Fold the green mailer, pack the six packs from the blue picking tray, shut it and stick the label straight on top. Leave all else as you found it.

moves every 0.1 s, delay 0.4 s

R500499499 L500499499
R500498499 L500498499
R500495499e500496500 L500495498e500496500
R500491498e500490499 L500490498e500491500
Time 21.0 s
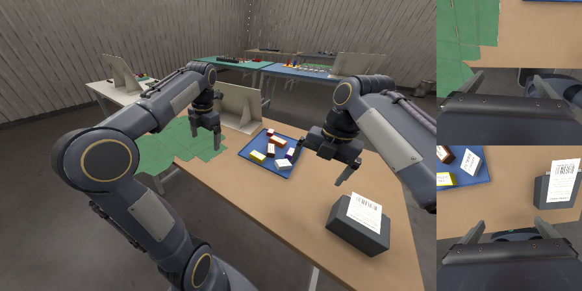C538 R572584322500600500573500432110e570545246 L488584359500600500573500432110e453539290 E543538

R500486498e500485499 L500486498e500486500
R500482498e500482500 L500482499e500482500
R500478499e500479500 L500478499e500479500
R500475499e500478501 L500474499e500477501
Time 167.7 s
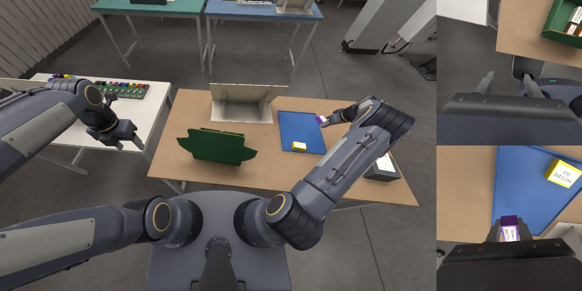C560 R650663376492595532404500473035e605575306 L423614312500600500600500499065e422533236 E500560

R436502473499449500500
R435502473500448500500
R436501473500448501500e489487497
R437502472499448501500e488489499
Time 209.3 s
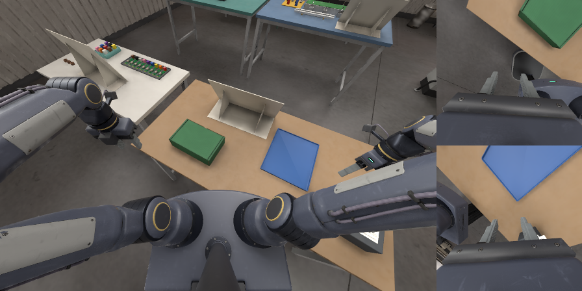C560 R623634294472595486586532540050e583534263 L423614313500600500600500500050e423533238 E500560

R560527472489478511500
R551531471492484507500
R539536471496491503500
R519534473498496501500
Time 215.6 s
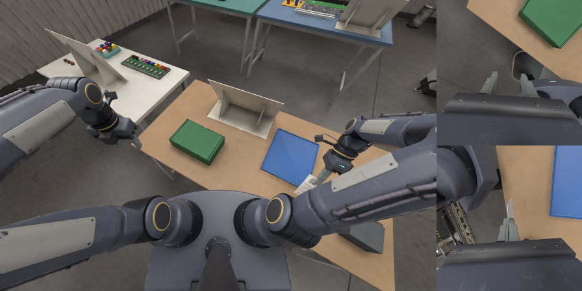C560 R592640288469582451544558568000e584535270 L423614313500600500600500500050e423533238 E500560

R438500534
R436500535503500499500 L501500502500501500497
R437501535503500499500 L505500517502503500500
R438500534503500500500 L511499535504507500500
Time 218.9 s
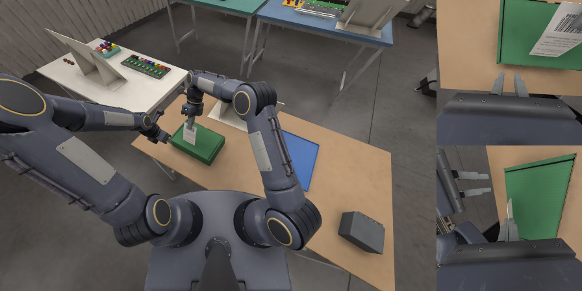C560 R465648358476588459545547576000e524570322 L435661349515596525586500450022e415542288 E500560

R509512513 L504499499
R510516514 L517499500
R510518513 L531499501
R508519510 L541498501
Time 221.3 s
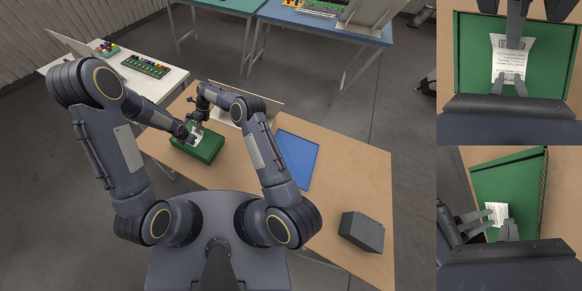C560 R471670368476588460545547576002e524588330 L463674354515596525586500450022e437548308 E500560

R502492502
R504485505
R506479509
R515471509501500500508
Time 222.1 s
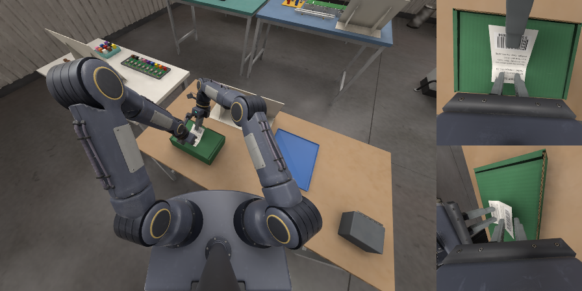C560 R473664371476588460545547576020e524588330 L463674354515596526586500450022e437548308 E500560

R550482466 L500491498
R549486464500500500508 L504485505
R548486463e531465472 L512483518
R542488468500499499505e525473475 L515493523
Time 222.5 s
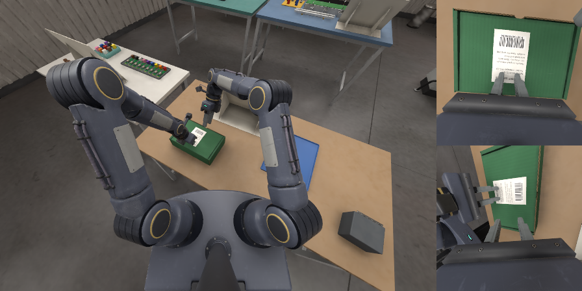C560 R488650365476588460545547576044e535571327 L463674354515595526586500450022e437548308 E500560

R533491475e520481481 L511507518
R523494483e514489487 L506515510
R511497491 L503515504
L501510500
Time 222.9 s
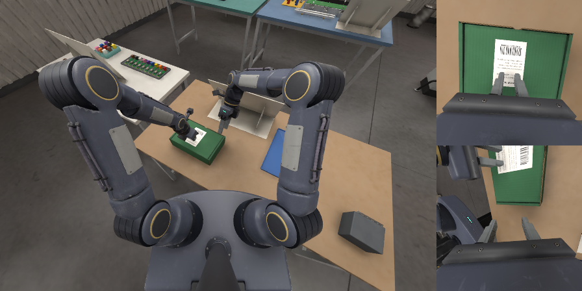C560 R507644351475588460545547576060e551553316 L466669359515596525586500450022e436546307 E500560

L500505499
R500500499
hold
L500500498
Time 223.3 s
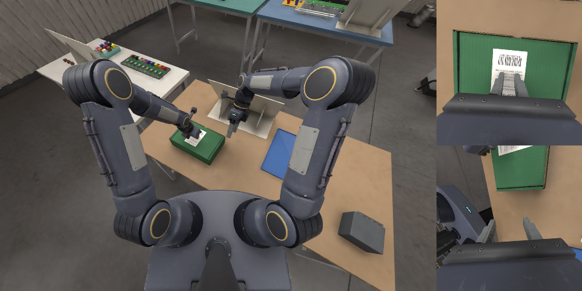C560 R515642345476588460544547576060e557548309 L468674363515596525586500450022e439551312 E500560

L500492498
L503485505
L510483517
L513493522
L511507517
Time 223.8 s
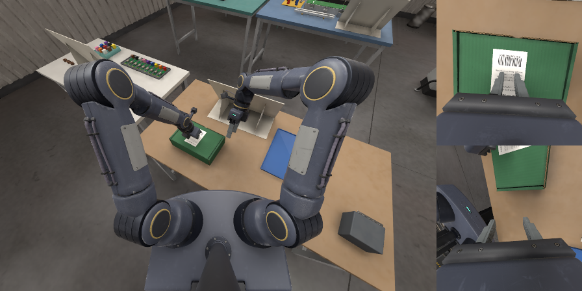C560 R515643345477588459544547576060e557548309 L468674363515596525587500450022e440551312 E500560

L506515508
L502514503
L500509500
L500506499
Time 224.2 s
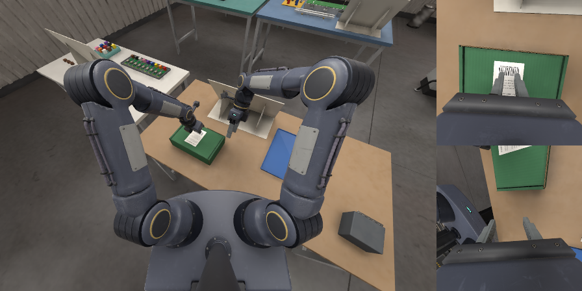C560 R515642345477588460544547576060e557548309 L472670370515596525586500450022e440551312 E500560

hold
hold
L499495499500500500510
L498479499
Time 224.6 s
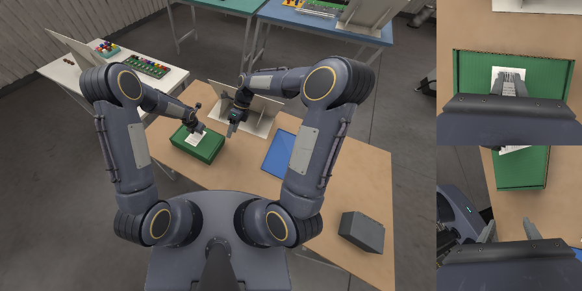C560 R515642345477588460544547577060e557548309 L473674371515596525586500450022e442555316 E500560

L492461501500500500524
L483451503
L471455508500500500514
L460462512
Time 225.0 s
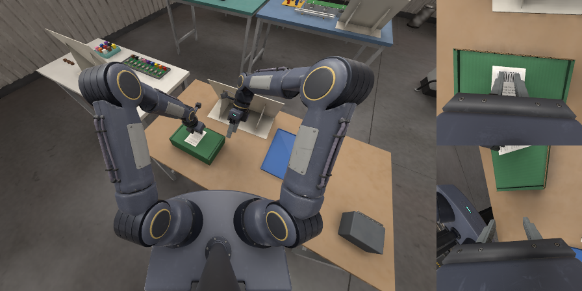C560 R515643345477588459544547576060e557548309 L472673371515596525586500450023e442554316 E500560

L455471514500500500513
L452474514
L457479512500500500508
L464483510
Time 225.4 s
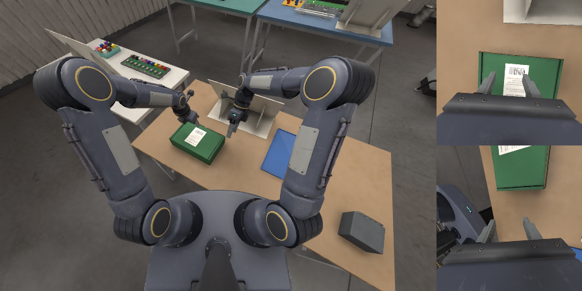C560 R515642345477588460544547576060e557548309 L464655374515596525586500450059e433547306 E500560

L477488507
L489494503
hold
hold
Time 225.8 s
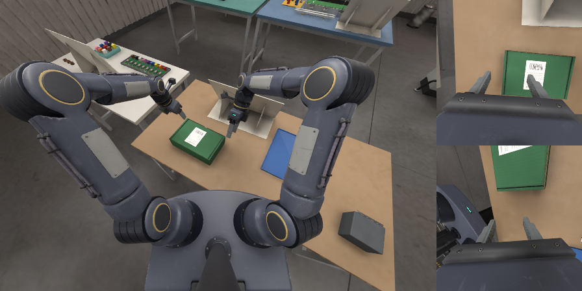C560 R515642345477588459544547576060e557548309 L445645379515596525586500450080e423546300 E500560

L500499499
hold
hold
hold
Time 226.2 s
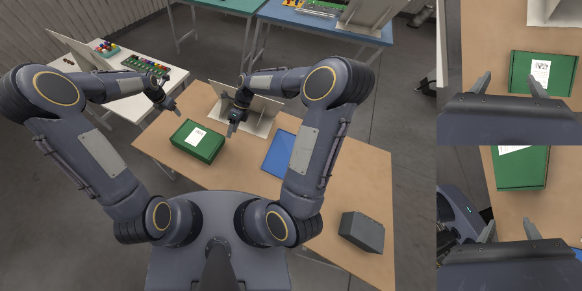C560 R515642345477588459544547576060e557548309 L441643381515596525586500450080e420547300 E500560

hold
hold
hold
hold
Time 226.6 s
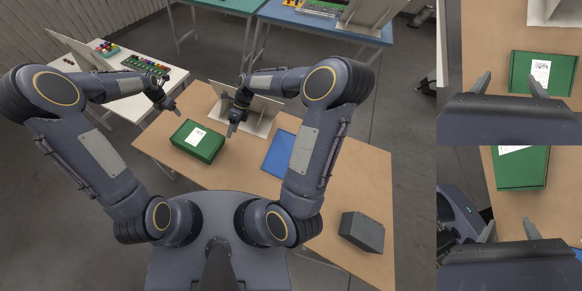C560 R515642345477588459544547576060e557548309 L441643381515596525586500450080e421547300 E500560

hold
hold
hold
hold
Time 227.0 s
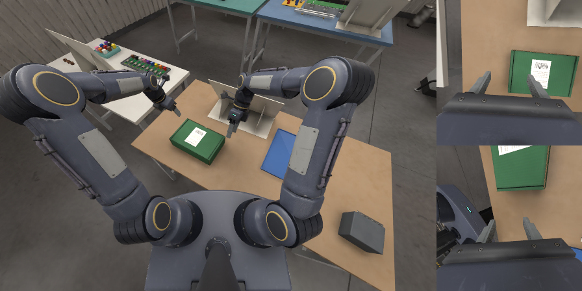C560 R515642345477588459544547576060e557548309 L441643381515596525586500450080e421547300 E500560

done
